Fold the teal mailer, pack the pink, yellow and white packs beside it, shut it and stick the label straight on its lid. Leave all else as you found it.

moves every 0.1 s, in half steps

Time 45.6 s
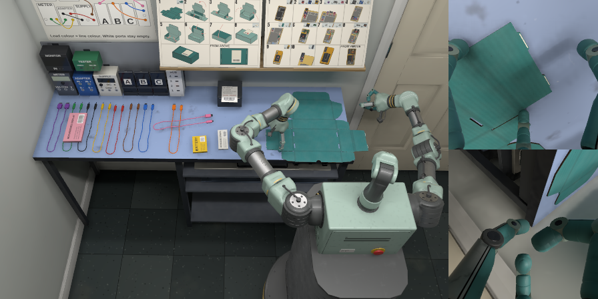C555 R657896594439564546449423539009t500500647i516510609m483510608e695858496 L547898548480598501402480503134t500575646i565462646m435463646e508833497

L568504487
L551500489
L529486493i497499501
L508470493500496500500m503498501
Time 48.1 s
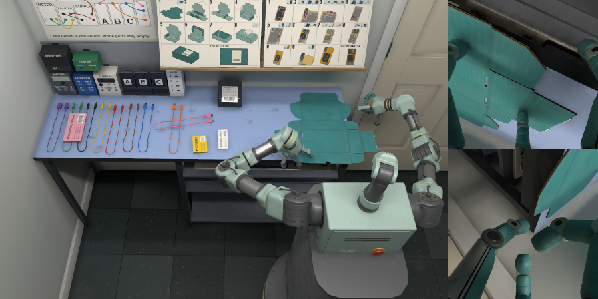C555 R654900592440564547450423540009t500500647i516510609m483510608e695862494 L569904528526592529438539432136t500575646i566460646m435461646e495866477

R467538485500504500500 Li499503500m501503500
R467528489500504500500
R465514493 Li498504501m501504501
R466504495 Li497505501m501504501
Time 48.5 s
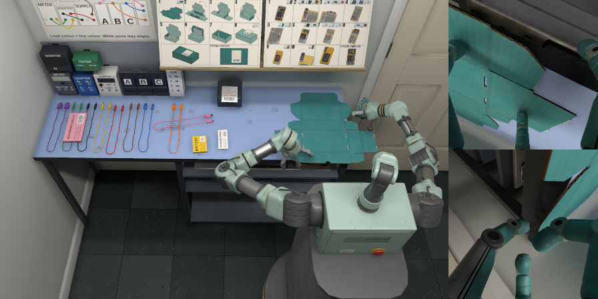C555 R648906590441564548450424541009t500500647i516510609m483510608e694867492 L569904528526592529438539432136t500575646i566460645m435461646e495866477

R465498497 Li497505502m501505501
R469496499
R476486498 Li497506502m502505501
R485474499 Li496506502m502505502
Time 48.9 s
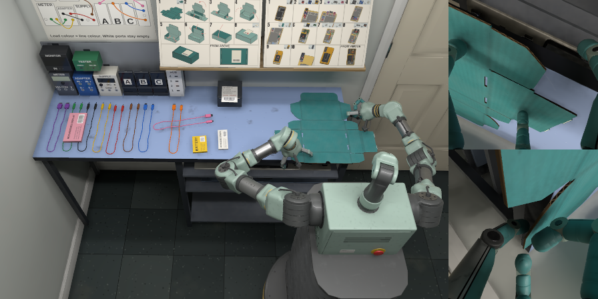C555 R643906590441564549450423541009t500500647i516510609m483510608e692867493 L569904528527592529438540432136t500575646i566461646m435461646e495867477

R487466500
R485464499502498501500 Li495506503m502506502
R494458494505488507500 Li495507503
R504450488509476514500
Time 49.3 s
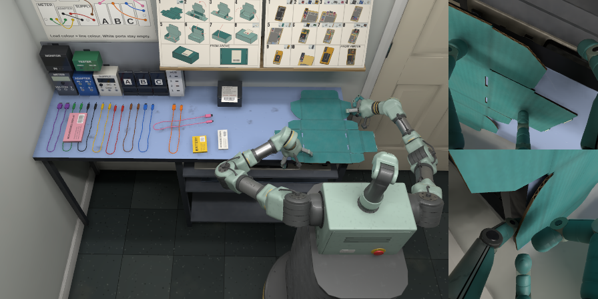C555 R641900590439563548450423539011t500498648i516510609m483510608e693866493 L569904528527592530438540432135t500575646i566462646m435462646e495866477

R509436480511466517500 Lm503505502
R508428472511464517500t500503498 L500512496495500504500
R505424462511462517500 Li494507502
R501426453512460516500t500504498 L500514496
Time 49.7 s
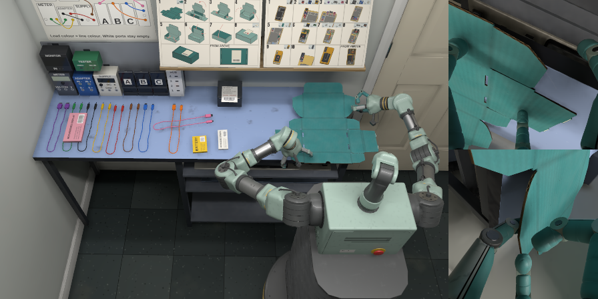C555 R642888586424553537452415523010t500499647i516510609m483510608e695863494 L570903528527592530438540433135t500575646i566463646m435461647e494866477

R500430441515458515500 Lm503507501
R498436431517458514500t500504498
R497448417522460510500 Li493505503m503508502
R499460409527466505500t500503498
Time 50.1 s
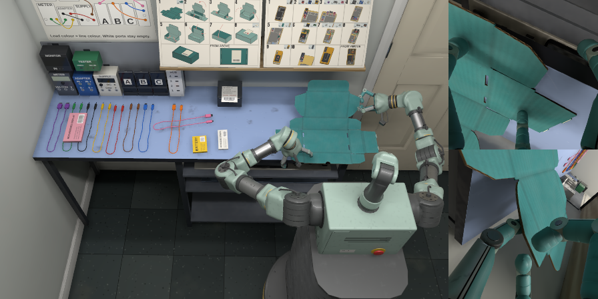C555 R641877574413543522456410502009t500500647i516510609m483510608e699863492 L570904528527592530438540433135t500575646i566463646m435461646e494866477

R498474403531474501500 Li492505503m503509502
R499486404536480501500e556546437
R499500404540486501500
R500510407542490502500 Li491505502
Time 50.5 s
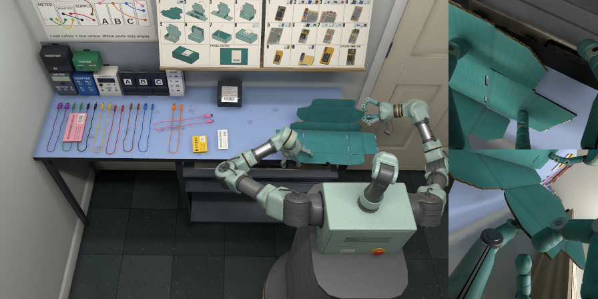C555 R641874557410539519457413477010t500500646i516510609m483510608e710871480 L570904528527592529437540433135t500575646i566463647m435462647e495867477

R497522412541496499500 Lm503509501
R499528422538498500500 Li491505502
R497532437534498500500 Lm504509502
R498532453530498503500 Li491504503
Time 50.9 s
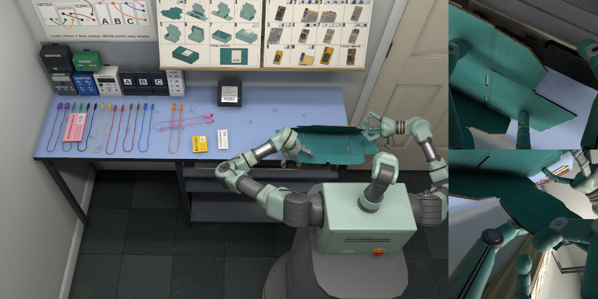C555 R641878543410533526458421455010t500502646i516510609m483510608e715883465 L570904528527592529437540433134t500575646i565463646m434463646e495867477

R498532462526496503500
R497534467523496503500t500500501 Lm505509502
R497534467521496502500t500499501
R496532469521498502500t500498501 Li491504503
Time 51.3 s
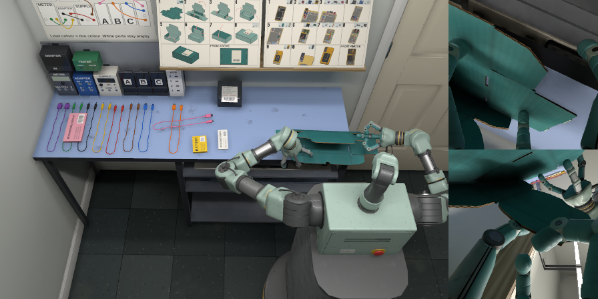C555 R641884537408527529460429442011t500502646i516510609m483510608e714890456 L570904528527592529437540433134t500575646i565463647m434463646e495867477

R498520478 Li490504503m506509502
hold
Rt500499500
R499498502
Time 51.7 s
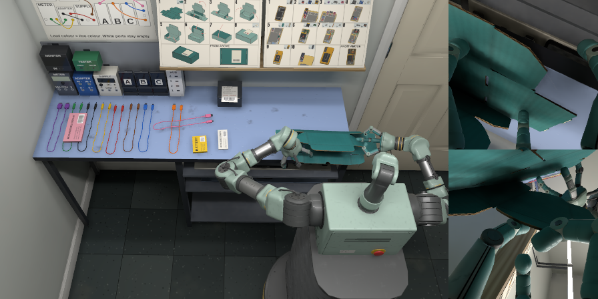C555 R641886534408525531461432438010t500500646i516510609m483510608e713894452 L570904528527592529437540433134t500575646i565463647m435463646e495867477

R500480525485500499500
R503456554470502497500t500499501 Lm506509502
R504438577459502496500 Li489504502
R505436584454502496500 Lm507508502
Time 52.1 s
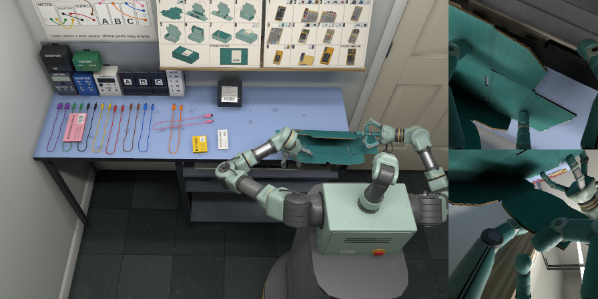C555 R641881542409530527460424448009t500500647i516510609m483510608e714886462 L570904528527592529437540433134t500575646i565463647m435463646e495867477

R507448588454502496500t500498501
R511462590455504494500
R517476591458504493500 Li489505503
R528486588461504493500
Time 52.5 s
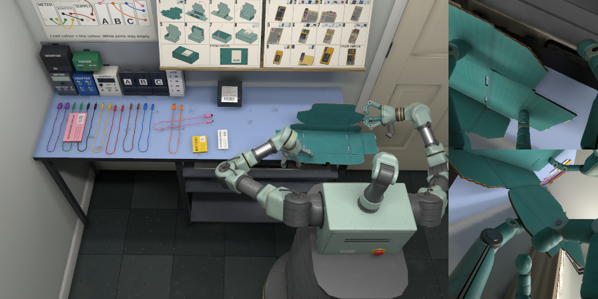C555 R643874558410539519457414472010t500498647i516510609m483510608e710870480 L570904528527592529437540433134t500575646i565462646m435463646e495867477

R547496577468504492500t500501499
R563502561477504492500 Lm507508502
R552504535488502493500
R526502514t500501500 Li488505503
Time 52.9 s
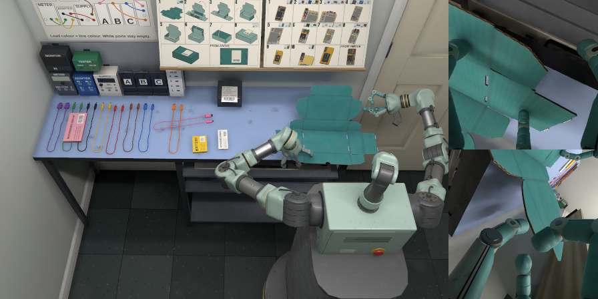C555 R653874570412545513453413487010t500499647i516510609m483510608e704857492 L570904528527592529437540433134t500575646i565462646m435463646e495866477

Lm508507503
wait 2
Li488506504
hold
R497500501
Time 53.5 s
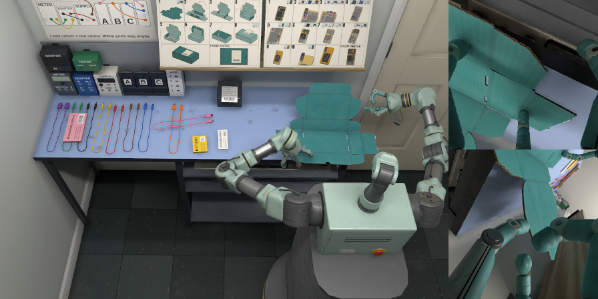C555 R653874570412546513452413487009t500500647i516510609m483510608e703856492 L570904528527592529437540433134t500575646i565462647m435463647e495867477

hold
hold
Li488506503
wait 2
R497500476496508498500 L497498496t500492500i490506500m509506500
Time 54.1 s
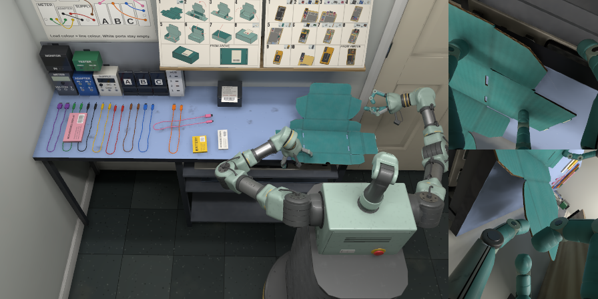C555 R653875570412546513452413487009t500500647i516510609m483510608e703856493 L570904528527592529437540433134t500575646i565462647m435463647e495867477

R494504452492516494500 L496482495t500488500m511506500
R494506431490522493500 L497466494t500489500i490506500
R493502421490524493500 L498450492t500493500i490506500m511506500
R488504407487528491500 L498434492t500496500i490506500m510506500
